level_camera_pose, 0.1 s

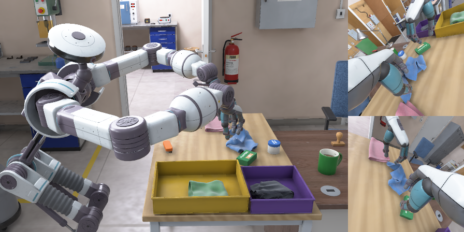R 234 632 1374, 4 100 3, 64 -5 77, 43, tips 21 27 153, 29 90 155, 6 89 155. L 238 648 1585, 6 100 -7, -72 9 68, 42, tips 22 -27 153, 30 -89 155, 6 -90 155. Base. Camera 757, -1 37 93, 100 3 0
R559658594504600503564495577043t500500500i500500500m500500500 L560662646506600493428509568042t500500500i500500500m500500500 B500500500

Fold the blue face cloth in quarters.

L560663645507600493428510568042m500499499
